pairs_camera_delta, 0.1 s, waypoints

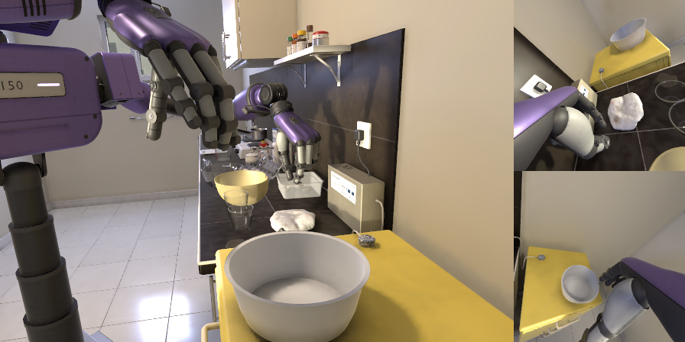R -129 -73 613, 5 97 24, 81 11 -57, 168, tips 26 -18 216, 37 182 218, 7 183 219, -22 184 213, -49 181 180. L 142 19 1234, 3 96 27, -58 -20 79, 7, tips 26 -58 218, 36 -104 219, 4 -77 131, -18 -70 116, -37 -69 104. Camera 1367, -4 -97 -25

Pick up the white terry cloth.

R: position x=+0 y=+0 z=+1 rotation rx=+0.1 ry=-0.1 rz=+0.1 | L: position x=-9 y=+30 z=-75 rotation rx=-0.9 ry=+10.4 rz=+2.0 grip=-1 thumb thumb_x=+1 thumb_y=+0 thumb_z=+0 index index_x=+1 index_y=-2 index_z=+1 middle middle_x=-1 middle_y=+0 middle_z=-1 ring ring_x=+0 ring_y=+0 ring_z=+0 little little_x=+0 little_y=-1 little_z=-1
